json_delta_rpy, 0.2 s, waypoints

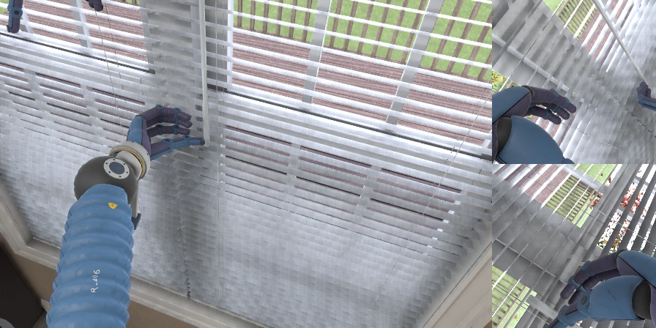R 657 -136 1525, 95 -11 -28, 11 99 0, 30, tips 15 19 144, 23 65 142, 6 65 142, -10 66 137. L 536 39 1740, 0 0 -100, -100 0 0, 116, tips 15 27 139, 23 -111 142, 6 -111 142, -10 -112 137. Camera 306 -628 2053, 51 49 -71, 72 -69 4

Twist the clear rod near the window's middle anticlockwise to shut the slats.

{"right": {"position": {"x": 17.1, "y": 2.6, "z": 0.2}, "rotation": {"roll": 0.0, "pitch": -0.1, "yaw": 0.0}, "grip": 0.21, "thumb": {"thumb_x": 0.0, "thumb_y": 3.6, "thumb_z": 0.0}, "index": {"index_x": 0.0, "index_y": -2.5, "index_z": 0.0}, "middle": {"middle_x": 0.0, "middle_y": -2.6, "middle_z": 0.0}, "ring": {"ring_x": 0.0, "ring_y": -3.6, "ring_z": 0.0}}, "left": {"position": {"x": -0.1, "y": 0.3, "z": 0.1}, "rotation": {"roll": -0.1, "pitch": -0.1, "yaw": 0.0}}}
